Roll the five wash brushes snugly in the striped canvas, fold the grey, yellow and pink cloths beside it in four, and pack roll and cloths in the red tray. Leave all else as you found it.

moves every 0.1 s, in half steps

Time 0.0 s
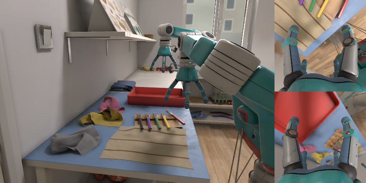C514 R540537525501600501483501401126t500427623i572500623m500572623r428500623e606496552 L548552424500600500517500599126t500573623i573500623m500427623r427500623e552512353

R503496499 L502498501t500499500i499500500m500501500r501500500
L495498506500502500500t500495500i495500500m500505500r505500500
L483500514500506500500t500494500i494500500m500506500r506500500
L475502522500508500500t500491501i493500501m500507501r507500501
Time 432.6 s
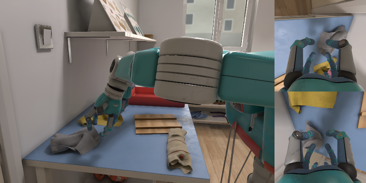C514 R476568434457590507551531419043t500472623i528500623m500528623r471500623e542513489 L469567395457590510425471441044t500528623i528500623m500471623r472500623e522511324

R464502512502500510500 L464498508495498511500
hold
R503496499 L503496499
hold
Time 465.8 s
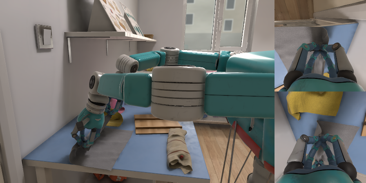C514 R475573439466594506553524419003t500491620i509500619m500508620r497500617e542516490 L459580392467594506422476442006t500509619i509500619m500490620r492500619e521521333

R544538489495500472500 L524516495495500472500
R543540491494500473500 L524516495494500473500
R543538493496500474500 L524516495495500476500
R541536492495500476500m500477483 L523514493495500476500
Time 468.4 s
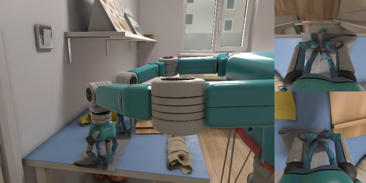C514 R492590435500600500558500418027t500480623i520500623m500520623r481500623e541528489 L475589386500600500419500442028t500521623i520500623m500480623r480500623e521526330

Rt500494500i507500500m500507500r493500500 L503498497t500505501i506500501m500494501r494500501
Rt500497500i503500500m500503500r496500500 L503498497t500504500i504500500m500496500r496500500
Rt500495500i505500500m500505500r494500500 L504496495t500504500i504500500m500496500r496500500
L502496495
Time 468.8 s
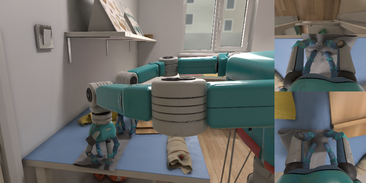C514 R492590435500600500558500418037t500475623i525500623m500525623r475500623e541528489 L476589385500600500419500442037t500526623i525500623m500475623r475500623e521526329

Rt500495500i505500500m500505500r494500500 Lt500504500i505500500m500495500r495500500
Rr496500500 L503498497
L503496497i503500500r497500500e499494497
R502494501 Le501490498
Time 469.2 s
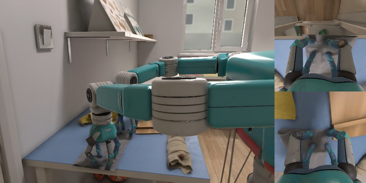C514 R492590435501600500558500418045t500471623i529500623m500529623r471500623e541528489 L476588384500600500419500442044t500529623i529500623m500471623r471500623e521525328

R502486501 L500486500
R503474499 L502476501501500503500
R503458497502500505500 L506460501501500507500
R505444498503500512500 L512446503501500512500
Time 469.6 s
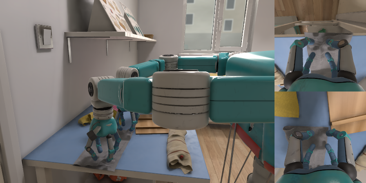C514 R493584435498600501558502418045t500471623i529500623m500529623r471500623e541525489 L477583384497600500419498442045t500529623i529500623m500471623r471500623e521522327

R507432499502500514500e505458518 L514434504502500514500
R509434500503500512500e505456513 L514434504503500512500
R504456500501500507500 L510456502501500507500
L504482500
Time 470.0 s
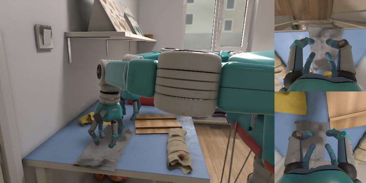C514 R493573435490600502557507418045t500471623i529500623m500529623r471500623e542517492 L479572385489599502419492442045t500529623i529500623m500471623r471500623e522515323

R502498501500500500500
hold
hold
Ri501500500
Rt500494502i510500503m500506502r491500502
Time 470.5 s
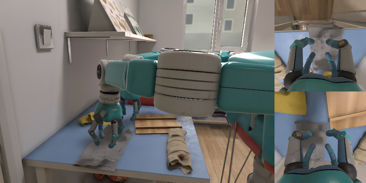C514 R493574435490600502557507418045t500471623i529500623m500529623r471500623e543517492 L479572385490599501419492442045t500529623i529500623m500471623r471500623e522515323

Rt500480504i531500503m500520504r468500503
Rt500468502i554500494m500535502r446500494
Rt500464498i552500488m500537498r448500488
Rm500527496
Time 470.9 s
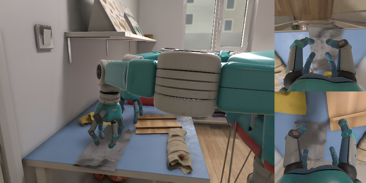C514 R493574435490600502557507418103t500441626i575500623m500558627r426500622e543517492 L478572385490599501419492442045t500529623i529500623m500471623r471500623e522515323

Rt500485496i517500490
Rt500494498i508500494m500506498r489500492
Ri505500496r492500493
Ri504500497
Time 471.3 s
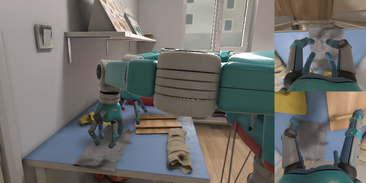C514 R493574435490600502557507418126t500427623i592500613m500572623r407500611e543517492 L478572385490599501419492442045t500529623i529500623m500471623r471500623e522515323

R501496498t500504500i505500496m500498500 L503496499
R497496492500508500500t500507502i503500497m500492503r499500499 L507490490
R490496487498516499500t500504500i502500498m500497500r499500499 L509484480501500498500
R489496484497520501500t500504501m500494501r499500500 L511480474
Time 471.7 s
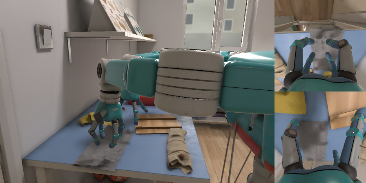C514 R492573434491600502553507415123t500432624i594500611m500568625r404500608e542517490 L479571383490599502419493442045t500529623i529500623m500471623r471500623e522514320

R489496484497520501500t500510502i499500500m500485503r501500501 L515482476499500497500
R488496484498518499500t500503500i503500498m500498499r500500501 L518484475499500497500
R488498482498518499500t500502499m500500498 L518486475500500496500
R490498483498520499500t500499498m500504497 L519488476
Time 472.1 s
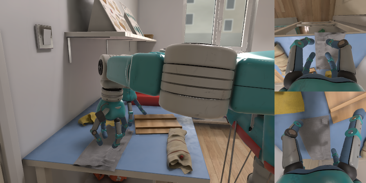C514 R490573430491600502540505409111t500437624i593500611m500561625r404500609e541518485 L483568378492600502419495442045t500529623i529500623m500471623r471500623e524512315

R489498484498520499500t500501499m500500498 L521488478499500497500
R489498484498518499500t500504500m500497500 L522490479499500497500
R489498484498518499500t500505500m500495500 L522490479499500497500m500501500
R489498484498520499500t500505500m500495500 L525490478499500497500
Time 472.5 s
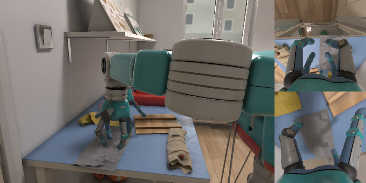C514 R487574427493600502527504404107t500440623i595500610m500560623r404500609e540519480 L487567373494600501419496442045t500529623i529500623m500471623r471500623e525511309

R490498483497520501500t500507500m500496500 L527490479500500496500
R489498484497518501500t500507500m500495500 L526492481
R489500484498518499500t500505500m500495500 L525494483499500497500
R489500484498520499500t500506500m500495500 L526496481499500497500
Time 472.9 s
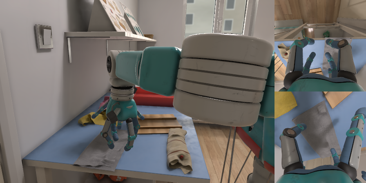C514 R484574423493600501513502401094t500448623i595500610m500555623r404500609e539519475 L492565369496600501419497442044t500529623i529500623m500471623r471500623e527510304

R490502483498520499500t500507500m500495500 L528496482
R489502484498520499500m500495500 L528494482499500497500
R489502484498518499500t500506500m500495500 L527494484500500496500
R489502484498518499500t500505500m500495500 L527496484
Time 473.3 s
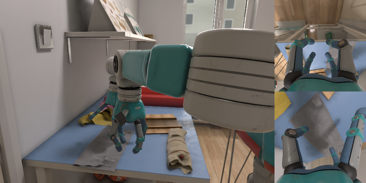C514 R482575420494600501498501400082t500454623i595500610m500549623r404500609e538520469 L498565365498600500419499442044t500529623i529500623m500471623r471500623e529509299

R491504485498520499500t500506500m500491500 L526498485499500497500
R491504485498520499500t500504500m500495500 L517496490
R491506485500518500500t500505500m500492500 L508496497
R491506485500512500500t500505500m500495500
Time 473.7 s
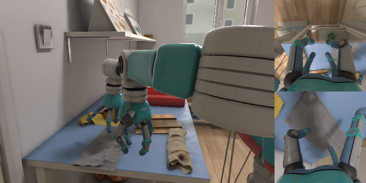C514 R480577417495600501484500401069t500460623i595500610m500542623r404500609e539521462 L501565363500600500419500442044t500529623i529500623m500471623r471500623e530509297

R491508485499506502500t500505500m500495500
R491508485t500505500m500495500
R492510488t500505500m500495500
R495510487t500505500m500495500
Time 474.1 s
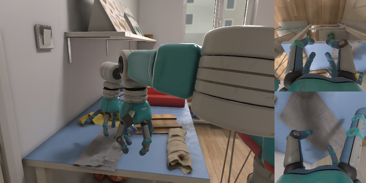C514 R478579414494600501481500402057t500466623i595500610m500537623r404500609e539523456 L501565363500600500419500442044t500529623i529500623m500471623r471500623e530509297

R496512489500500500500t500505500m500495500
R496514489t500505500m500495500
R498516490t500506500m500495500
R499514493t500505500m500495500
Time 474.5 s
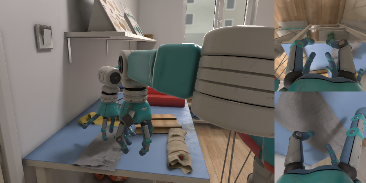C514 R477583411495600501481500402045t500473623i595500610m500531623r404500609e540525451 L501565363500600500419500442044t500529623i529500623m500471623r471500623e530509297

R498514495m500495500
R499508497m500495500
Rt500503499m500497499
R502498501t500508497i499500500m500489496r502500502
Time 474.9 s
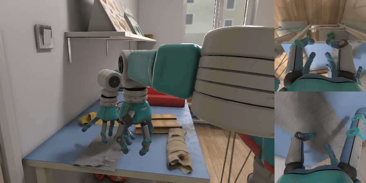C514 R476585411494600501481500402037t500476623i595500610m500526623r404500609e541526448 L501565363500600500419500442044t500529623i529500623m500471623r471500623e530509297

Rt500502499i501500499m500497499r500500499
R503500499t500505498i500500499m500491497r502500501
R502508501t500495502i503500497m500503502r499500499
R502520501501500498500r498500498
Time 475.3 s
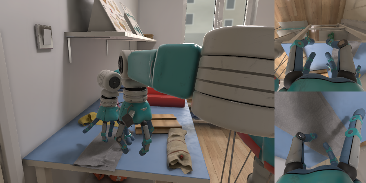C514 R476586411494600501481500402025t500481621i592500612m500519621r407500612e541527448 L501565363500600500419500442044t500529623i529500623m500471623r471500623e530509297

R502522501r498500498
R503518499r497500497
R502514501r498500498
R503510499r498500498
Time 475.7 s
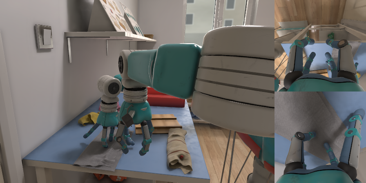C514 R476591411495600501481500402034t500476623i592500612m500523623r408500612e542529445 L501565363500600500419500442044t500529623i529500623m500471623r471500623e530509297

R503506499
Rr498500498
Rr495500496
Rt500506498i503500497m500491497r496500496
Rt500512495i501500499m500482493r499500499
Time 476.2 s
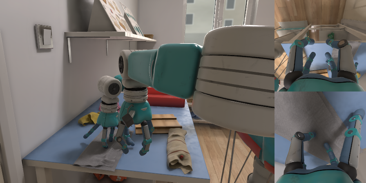C514 R476591411495600501481500402032t500477623i592500612m500523623r407500611e542530445 L501565363500600500419500442044t500529623i529500623m500471623r471500623e530509297

Rt500517492i498500502m500476488r503500502
Rt500512495i496500503m500483492r505500504
Rt500504499i496500503m500495498r504500503
Rt500499502i496500503m500503503r501500501
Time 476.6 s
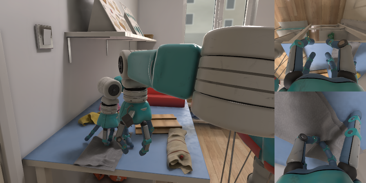C514 R476592411495600501481500402000t500491617i588500615m500504615r413500616e542530445 L501565363500600500419500442044t500529623i529500623m500471623r471500623e530509297

Rt500496503i501500500m500506504r498500499
Rt500494504i506500496m500510506r494500495
Rt500493504i505500496m500512506
Rt500493504
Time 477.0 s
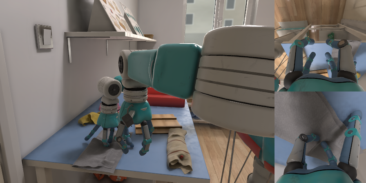C514 R476591411495600501481500402011t500488620i590500614m500512620r412500615e542530445 L501565363500600500419500442044t500529623i529500623m500471623r471500623e530509297

Rt500493503i506500495m500508503r495500496
Rt500493502m500507503
Rt500491503m500507503r496500497
Rt500494503m500505503r493500494
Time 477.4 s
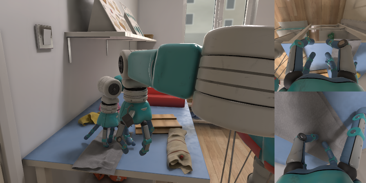C514 R476591411495600501481500402018t500484621i596500609m500515621r410500614e542530445 L501565363500600500419500442044t500529623i529500623m500471623r471500623e530509297

Rt500503500i499500500m500495499r495500496
Rt500510496i497500502m500485493r499500499
Rt500516492i495500504m500478486r503500503
Rt500514492i495500504m500480487r506500505
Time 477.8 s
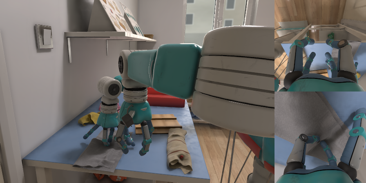C514 R476592411495600501481500402000t500492618i593500611m500505617r407500611e542530445 L501565363500600500419500442044t500529623i529500623m500471623r471500623e530509297

Rt500509496i495500504m500488493
Rt500510495i495500504m500486491r505500504
Rt500512493i494500504m500483488r504500503
Rt500514492i494500504m500481487
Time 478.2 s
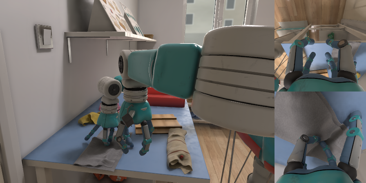C514 R476591411495600501481500402000t500492619i588500615m500506618r413500616e542530445 L501565363500600500419500442044t500529623i529500623m500471623r471500623e530509297

Rt500514491i494500504
Ri494500503m500481486
Rt500515490i494500503m500480485r501500501
R500502500
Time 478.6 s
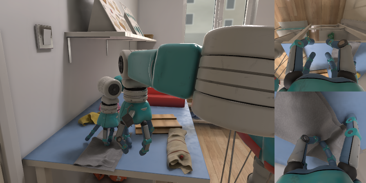C514 R476591411495600501481500402000t500493620i581500619m500506618r415500617e542530445 L501565363500600500419500442044t500529623i529500623m500471623r471500623e530509297

Ri495500503
Ri495500503m500479485
hold
Ri497500502
Ri497500501
R501504498i498500501
hold
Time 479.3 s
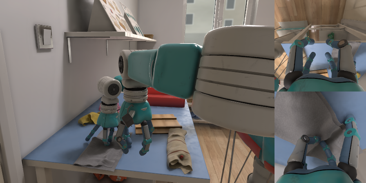C514 R476591411496600501481500402000t500493620i580500620m500506619r415500618e543530444 L501565363500600500419500442044t500529623i529500623m500471623r471500623e530509297

Ri497500501
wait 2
R500500500499500502500i496500502
R500496500
R500490500m500479484
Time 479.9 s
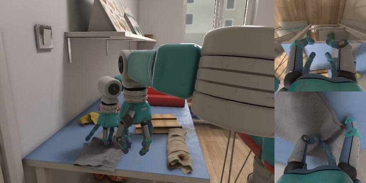C514 R476591411495600501481500402000t500493620i578500621m500506619r415500618e542530446 L501565363500600500419500442044t500529623i529500623m500471623r471500623e530509297

R503480499
R505472498
R505466498
R507464499
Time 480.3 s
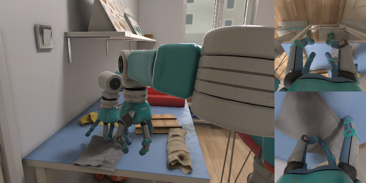C514 R477586410495600501481500402000t500493620i576500622m500506619r415500618e541527449 L501565363500600500419500442044t500529623i529500623m500471623r471500623e530509297

R507462499e497474523
R509462500
R509464500
R505476498
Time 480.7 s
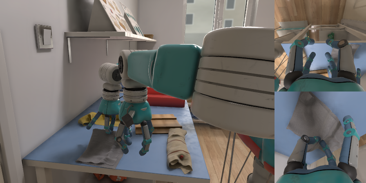C514 R478579410495600501481500402000t500493620i576500622m500506619r415500618e540522453 L501565363500600500419500442044t500529623i529500623m500471623r471500623e530509297

hold
R503496499
hold
hold
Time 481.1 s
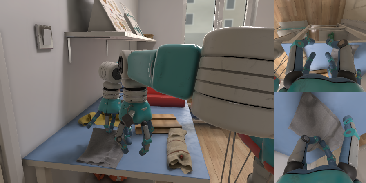C514 R478578410495600501481500402000t500493620i576500622m500506619r415500618e540522453 L501565363500600500419500442044t500529623i529500623m500471623r471500623e530509297

hold
R507478499502500505500
R516458498502500510500
R522450499502500510500
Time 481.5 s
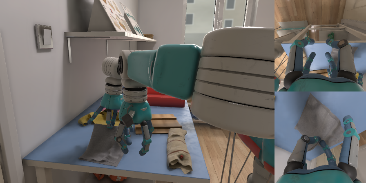C514 R480573410490600502481500402000t500493620i576500622m500506619r415500618e539519457 L501565363500600500419500442044t500529623i529500623m500471623r471500623e530509297

R528454497500500509500
R533456495501500507500
R537454495502500505500
R544454495
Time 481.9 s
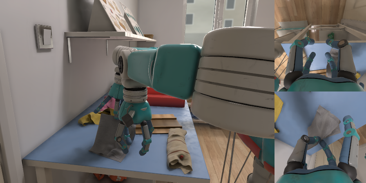C514 R487564409486599503481500402000t500493620i576500622m500506619r415500618e539513465 L501565363500600500419500442044t500529623i529500623m500471623r471500623e530509297

R550458496
R556460497497500497500
R562462499497500492500e503476528
R566462503499500488500
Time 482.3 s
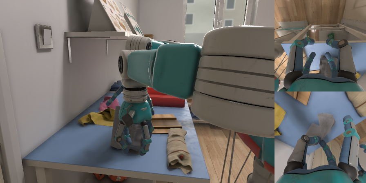C514 R499556409489599502481499402000t500493620i576500622m500506619r415500618e540508471 L501565363500600500419500442044t500529623i529500623m500471623r471500623e530509297

R567466508499500487500
R543480506
R516490503
hold
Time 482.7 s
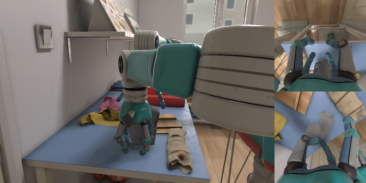C514 R507553410494600501481500402000t500493620i576500622m500506619r415500618e540506475 L501565363500600500419500442044t500529623i529500623m500471623r471500623e530509297

hold
hold
hold
hold
